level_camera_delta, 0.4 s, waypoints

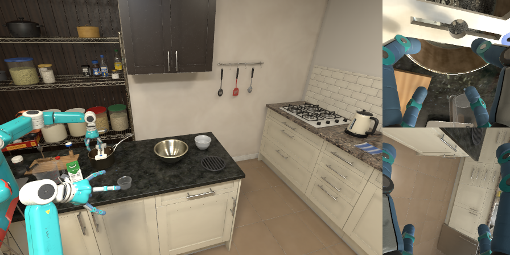R -320 543 549, 46 61 64, 87 -45 -19, 126, tips 0 -73 123, 72 0 123, 0 72 123, -72 0 123. L -664 735 1166, -6 99 -8, 98 4 -19, 75, tips 0 44 123, 44 0 123, 0 -44 123, -44 0 123. Base. Camera 886, 1 44 90, 100 -1 0

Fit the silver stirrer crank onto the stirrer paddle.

R500500500 L406509486481444517499t500500500i500500500m500500500r500500500 B500500500
